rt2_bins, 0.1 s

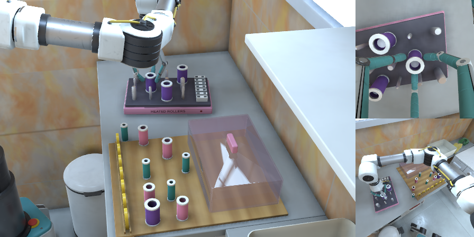R 548 -227 915, 0 0 -100, -8 100 0, 42, tips 0 -27 199, 23 14 200, -24 14 200. Base. Camera -328 -1226 1678, 58 57 -58, 71 -71 0

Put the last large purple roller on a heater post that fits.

0 128 128 128 128 128 128 188 128 128 128 128 128 128 128 128 128 128 128 128
